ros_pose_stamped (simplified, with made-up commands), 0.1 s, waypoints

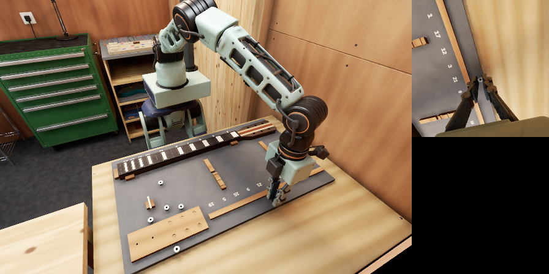R 669 69 54, 0 0 -100, 100 -6 0, 13. Base. Camera 879 -261 561, -69 35 -64, 46 89 -1
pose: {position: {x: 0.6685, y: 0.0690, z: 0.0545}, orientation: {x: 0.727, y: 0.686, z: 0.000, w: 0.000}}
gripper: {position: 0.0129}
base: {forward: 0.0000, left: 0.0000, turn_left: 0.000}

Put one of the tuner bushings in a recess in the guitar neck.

pose: {position: {x: 0.6418, y: 0.0827, z: 0.0745}, orientation: {x: 0.726, y: 0.688, z: 0.004, w: -0.001}}
gripper: {position: 0.0000}
base: {forward: 0.0000, left: -0.0001, turn_left: 0.000}
